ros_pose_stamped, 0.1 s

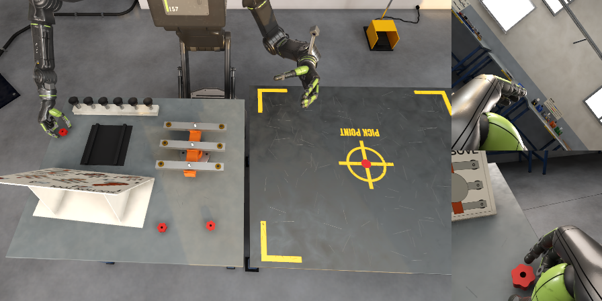R 438 -548 20, 35 45 -82, 80 -60 1, 29, tips 15 16 124, 15 77 125, 7 43 74, -10 40 66, -22 39 59. L 455 354 342, 61 -78 13, -76 -62 -17, 96, tips 15 12 123, 21 -106 124, 4 -106 125, -13 -107 122, -28 -104 102. Base. Camera 989 200 965, -45 -4 -89, -5 100 -3
right_pose: {position: {x: 0.4384, y: -0.5475, z: 0.0197}, orientation: {x: -0.854, y: -0.426, z: -0.271, w: 0.128}}
right_gripper: {position: 0.0289}
right_thumb: {thumb_x: 0.0149, thumb_y: 0.0165, thumb_z: 0.1244}
right_index: {index_x: 0.0149, index_y: 0.0775, index_z: 0.1253}
right_middle: {middle_x: 0.0067, middle_y: 0.0433, middle_z: 0.0744}
right_ring: {ring_x: -0.0099, ring_y: 0.0400, ring_z: 0.0657}
right_little: {little_x: -0.0216, little_y: 0.0392, little_z: 0.0592}
left_pose: {position: {x: 0.4552, y: 0.3539, z: 0.3418}, orientation: {x: 0.566, y: -0.341, z: 0.701, w: 0.268}}
left_gripper: {position: 0.0960}
left_thumb: {thumb_x: 0.0150, thumb_y: 0.0120, thumb_z: 0.1231}
left_index: {index_x: 0.0211, index_y: -0.1057, index_z: 0.1242}
left_middle: {middle_x: 0.0040, middle_y: -0.1062, middle_z: 0.1253}
left_ring: {ring_x: -0.0126, ring_y: -0.1069, ring_z: 0.1215}
left_little: {little_x: -0.0281, little_y: -0.1044, little_z: 0.1022}
base: {forward: 0.0000, left: 0.0000, turn_left: 0.000}

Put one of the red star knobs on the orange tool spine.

right_pose: {position: {x: 0.4384, y: -0.5478, z: 0.0197}, orientation: {x: -0.854, y: -0.426, z: -0.270, w: 0.128}}
right_gripper: {position: 0.0213}
right_thumb: {thumb_x: 0.0148, thumb_y: 0.0214, thumb_z: 0.1244}
right_index: {index_x: 0.0149, index_y: 0.0725, index_z: 0.1253}
right_middle: {middle_x: 0.0067, middle_y: 0.0433, middle_z: 0.0745}
right_ring: {ring_x: -0.0100, ring_y: 0.0407, ring_z: 0.0651}
right_little: {little_x: -0.0213, little_y: 0.0392, little_z: 0.0586}
left_pose: {position: {x: 0.4552, y: 0.3538, z: 0.3418}, orientation: {x: 0.566, y: -0.341, z: 0.701, w: 0.268}}
